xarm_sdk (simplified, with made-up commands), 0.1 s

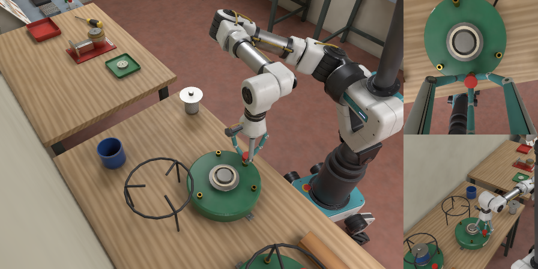R 483 -22 114, 0 0 -100, -37 -93 0, 28, tips 0 -19 199, 16 10 199, -19 12 199. Base. Camera 802 475 938, -20 -60 -78, -95 32 -1
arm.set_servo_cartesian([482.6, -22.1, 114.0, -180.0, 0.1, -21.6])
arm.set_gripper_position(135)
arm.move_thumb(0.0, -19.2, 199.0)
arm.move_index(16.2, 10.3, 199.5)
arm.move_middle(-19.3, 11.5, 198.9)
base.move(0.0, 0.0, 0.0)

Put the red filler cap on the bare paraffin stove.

arm.set_servo_cartesian([483.1, -21.7, 104.9, -179.7, 0.1, -21.6])
arm.set_gripper_position(64)
arm.move_thumb(0.0, -7.6, 195.2)
arm.move_index(0.8, -0.3, 193.5)
arm.move_middle(-4.6, 3.2, 194.0)
base.move(0.0, -0.1, 0.0)
